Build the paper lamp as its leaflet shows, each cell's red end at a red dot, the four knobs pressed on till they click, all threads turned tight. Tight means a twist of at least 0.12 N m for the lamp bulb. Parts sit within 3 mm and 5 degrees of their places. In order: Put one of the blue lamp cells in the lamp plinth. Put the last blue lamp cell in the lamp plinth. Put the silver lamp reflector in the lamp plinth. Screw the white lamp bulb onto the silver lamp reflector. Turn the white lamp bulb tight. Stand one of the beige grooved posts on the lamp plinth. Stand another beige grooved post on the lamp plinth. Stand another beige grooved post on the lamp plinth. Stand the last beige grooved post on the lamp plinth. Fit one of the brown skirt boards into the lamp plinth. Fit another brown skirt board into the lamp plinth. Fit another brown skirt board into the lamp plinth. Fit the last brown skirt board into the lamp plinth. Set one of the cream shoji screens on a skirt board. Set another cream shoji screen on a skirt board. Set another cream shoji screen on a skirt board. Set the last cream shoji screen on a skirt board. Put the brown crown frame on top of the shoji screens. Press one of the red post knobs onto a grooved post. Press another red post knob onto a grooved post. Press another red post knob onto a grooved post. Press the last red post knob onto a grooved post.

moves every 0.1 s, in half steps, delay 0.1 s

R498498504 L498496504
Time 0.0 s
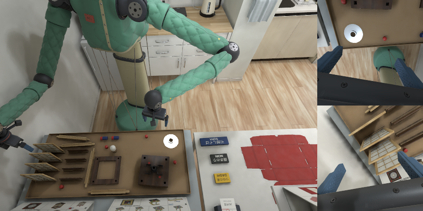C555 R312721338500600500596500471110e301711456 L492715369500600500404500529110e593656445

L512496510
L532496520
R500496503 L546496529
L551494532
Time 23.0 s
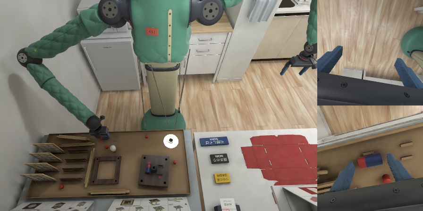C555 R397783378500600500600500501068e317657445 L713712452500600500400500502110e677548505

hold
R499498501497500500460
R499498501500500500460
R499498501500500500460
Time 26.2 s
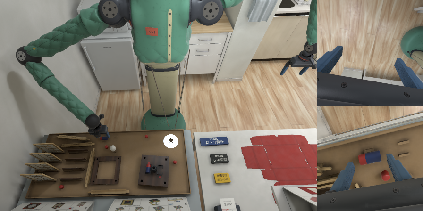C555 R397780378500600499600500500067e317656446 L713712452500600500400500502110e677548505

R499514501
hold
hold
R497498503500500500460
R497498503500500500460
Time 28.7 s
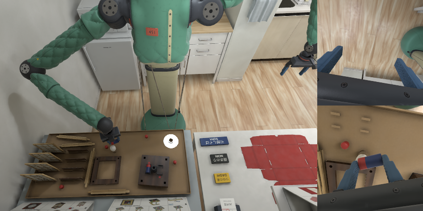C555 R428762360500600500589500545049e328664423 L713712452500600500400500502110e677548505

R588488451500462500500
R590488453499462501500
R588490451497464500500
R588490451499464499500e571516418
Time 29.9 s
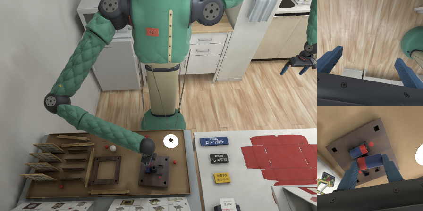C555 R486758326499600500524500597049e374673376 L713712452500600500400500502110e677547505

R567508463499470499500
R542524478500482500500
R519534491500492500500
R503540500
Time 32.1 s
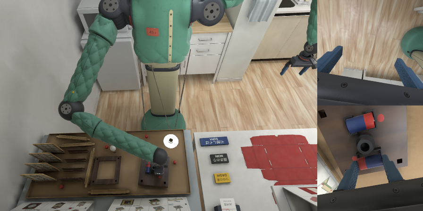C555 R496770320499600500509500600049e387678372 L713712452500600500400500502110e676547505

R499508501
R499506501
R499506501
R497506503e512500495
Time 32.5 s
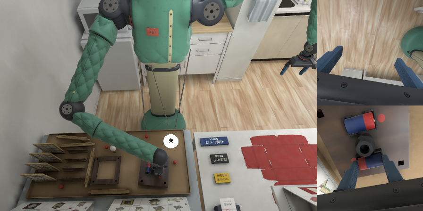C555 R496772320499600500509500600049e388680373 L713712452500600500400500502110e676547505

R499506501
R499506501
R499506501
R499496501
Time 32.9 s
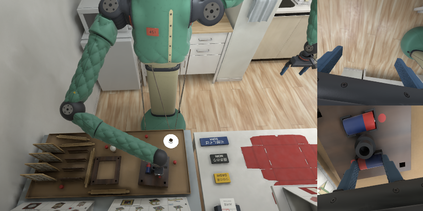C555 R496774320499600500509500600049e388679372 L713712452500600500400500502110e677547505

hold
hold
hold
hold
hold
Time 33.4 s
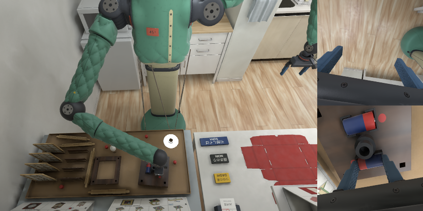C555 R496774320499600500509500600049e388679372 L713712452500600500400500502110e676547505

R500496503500500500513
hold
R499498501
hold
R497498503
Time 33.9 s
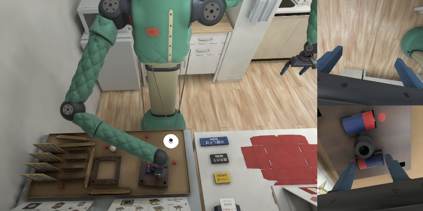C555 R496774320499600500509500600062e388679372 L713712452500600500400500502110e676547505

R497484503
R497466503499500499496
R500456506499498499500
R504460516
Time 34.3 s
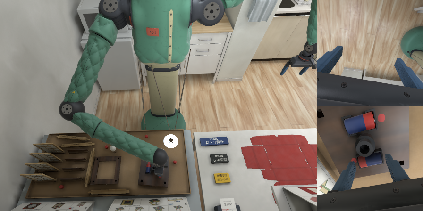C555 R496770320500600500509500600062e386677372 L713712452500600500400500502110e676547505

R513472537500496500500
R520486563500496500500
R529498585500496500500e513514502
R534506602501494499500e515520505
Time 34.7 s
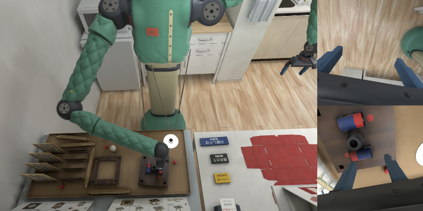C555 R501765332500600499506501600058e385678373 L713712452500600500400500502110e677547505

R538512609501492499500e518528508
R536514611500494500500e522534509
R538518612500494500500e528536510
R535522603500494500500
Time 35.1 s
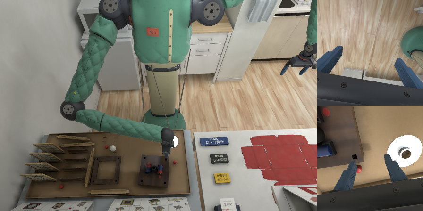C555 R509768353500600500502500600058e388684375 L713712452500600500400500502110e676547505

R530526592501494499500
R522530572501494499500
R512530543
R505532520
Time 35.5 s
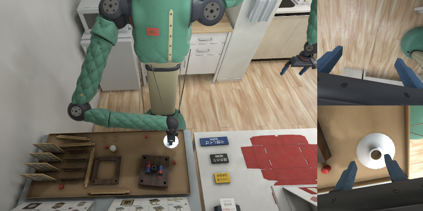C555 R515775370500600500497500600058e392692378 L713712452500600500400500502110e676547505

R500522506
R499508501
hold
hold
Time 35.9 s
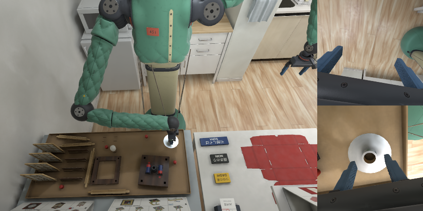C555 R516779371500600500497500600058e393693379 L713712452500600500400500502110e676547505

R497500503
R497510503
R497524503
R499528501
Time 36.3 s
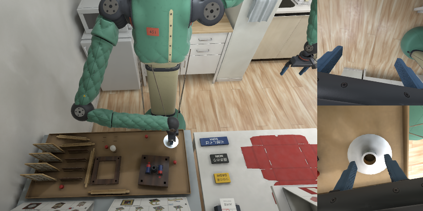C555 R516782372500600500497500600058e393694380 L713712452500600500400500502110e676547505

R499524501
R499512501
R499502501499500501500
hold
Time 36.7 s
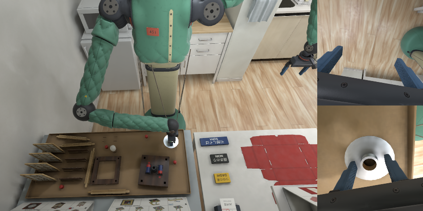C555 R516785372500600500497500600058e394696381 L713712452500600500400500502110e676547505

R497498503500500500460
R497498503500500500460
R499496501500500500460
R499496501500500500463
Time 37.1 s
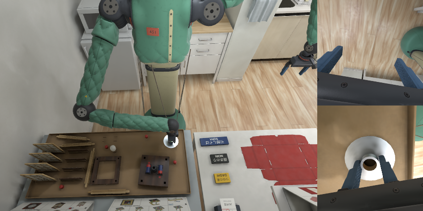C555 R516785372500600500497500600035e394696381 L713712452500600500400500502110e676547505

hold
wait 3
R499478501e505488487
R497458500
R491450487
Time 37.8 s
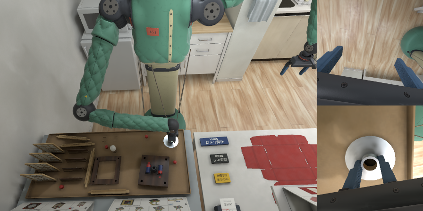C555 R516783371500600500497500600034e394693379 L713712452500600500400500502110e676547505

R481452471500498500500
R466450442
R454450420500498500500
R447454410500496500500
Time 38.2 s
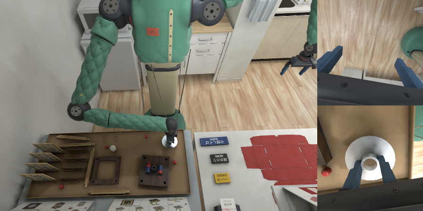C555 R509771360500600500496500600034e387685377 L713712452500600500400500502110e676547505

R445456404e471448480
R443458400500498500500e474446481
R446460403500496500500
R447462402
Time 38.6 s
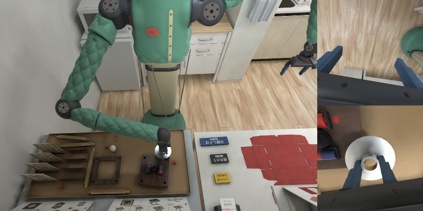C555 R498764341500600500494500600034e380674374 L713712452500600500400500502110e677547505

R449470409499498499500
R458486430499498499500
R468498448
R483514472
